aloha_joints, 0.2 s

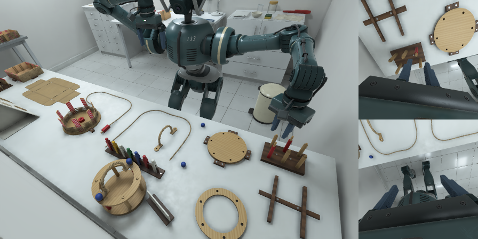R joints 140 28 -90 107 -41 98 -97, 281 -66 1105, 0 0 -100, 0 -100 0, 110. L joints -39 115 36 70 110 -90 -35, 450 546 940, 0 -1 -100, -51 -86 0, 32. Torso joints 264. Base. Camera 955 458 1407, -61 -38 -69, -47 88 -7
[-0.687, 2.007, 0.620, 1.224, 1.928, -1.579, -0.607, 0.29, 2.444, 0.491, -1.574, 1.876, -0.707, 1.708, -1.692, 1.00, 0.264, 0.000, 0.000, 0.000]

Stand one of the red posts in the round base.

[-0.691, 2.010, 0.621, 1.218, 1.932, -1.579, -0.615, 0.29, 2.444, 0.491, -1.574, 1.876, -0.707, 1.708, -1.692, 1.00, 0.264, 0.000, 0.000, 0.000]
